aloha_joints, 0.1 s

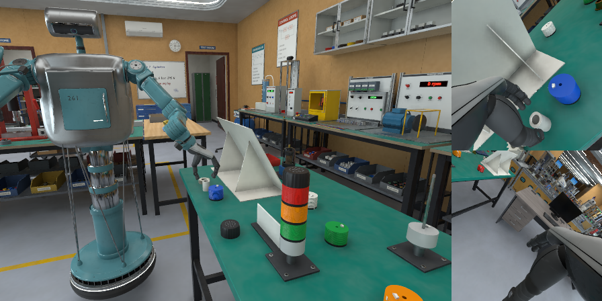R joints 58 18 -32 103 25 -106 36, 549 -152 326, 0 0 -100, 100 0 0, 96, tips 15 -12 123, 21 106 124, 4 106 125. L joints 40 35 -33 64 9 -92 99, 504 483 65, -1 0 -100, 0 -100 0, 50, tips 15 -14 124, 21 -79 125, 4 -79 125. Torso joints 393. Base. Camera 1405 309 398, -93 27 -25, 28 96 -2
[0.696, 0.613, -0.577, 1.121, 0.158, -1.608, 1.730, 0.52, 0.015, -0.014, 0.124, 0.021, -0.079, 0.125, 0.004, -0.079, 0.125, 1.008, 0.314, -0.567, 1.791, 0.436, -1.857, 0.630, 1.00, 0.015, -0.012, 0.123, 0.021, 0.106, 0.124, 0.004, 0.106, 0.125, 0.393, 0.000, 0.000, 0.000]

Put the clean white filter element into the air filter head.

[0.696, 0.578, -0.586, 1.027, 0.136, -1.529, 1.741, 0.34, 0.015, -0.026, 0.124, 0.021, -0.068, 0.125, 0.004, -0.069, 0.125, 1.007, 0.314, -0.567, 1.791, 0.436, -1.857, 0.630, 1.00, 0.015, -0.012, 0.123, 0.021, 0.106, 0.124, 0.004, 0.106, 0.125, 0.393, 0.000, 0.000, 0.000]
